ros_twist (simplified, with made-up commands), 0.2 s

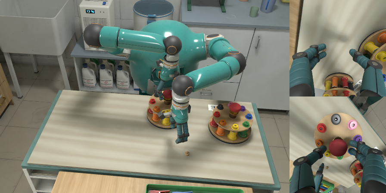R 406 -24 139, 0 0 -100, -61 80 -1, 57, tips 0 -38 145, 12 36 146, -12 36 146. L 584 -4 89, 0 0 -100, -96 -27 0, 60, tips 0 39 145, 12 -38 146, -12 -38 146. Base. Camera 1326 -158 920, -76 3 -65, 3 100 1

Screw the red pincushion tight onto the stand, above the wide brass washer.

right_twist: {linear: {x: -0.001, y: 0.003, z: 0.000}, angular: {x: -0.04, y: 0.00, z: 2.00}}
right_gripper: {position: 0.058}
right_thumb: {thumb_x: 0.000, thumb_y: 0.000, thumb_z: 0.000}
right_index: {index_x: 0.000, index_y: 0.000, index_z: 0.000}
right_middle: {middle_x: 0.000, middle_y: 0.000, middle_z: 0.000}
left_twist: {linear: {x: 0.000, y: 0.000, z: 0.000}, angular: {x: 0.00, y: 0.00, z: 0.00}}
left_gripper: {position: 0.060}
left_thumb: {thumb_x: 0.000, thumb_y: 0.000, thumb_z: 0.000}
left_index: {index_x: 0.000, index_y: 0.000, index_z: 0.000}
left_middle: {middle_x: 0.000, middle_y: 0.000, middle_z: 0.000}
cmd_vel: {linear: {x: 0.000, y: 0.000}, angular: {z: 0.00}}
